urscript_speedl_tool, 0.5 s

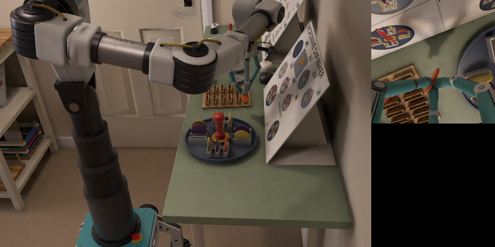R 122 722 1205, -5 99 9, -85 1 -52, 2, tips 0 -9 200, 5 4 199, -5 4 200. Base. Camera 1680, -5 57 82, 100 9 0

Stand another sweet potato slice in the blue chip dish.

speedl(in_tool([0.083, 0.082, -0.013, -0.09, -0.01, -0.71]), a=5)
rq_move(255)
set_thumb([0.000, 0.000, 0.000])
set_index([0.000, 0.000, 0.000])
set_middle([0.000, 0.000, 0.000])
set_base([0.000, 0.000, 0.000])
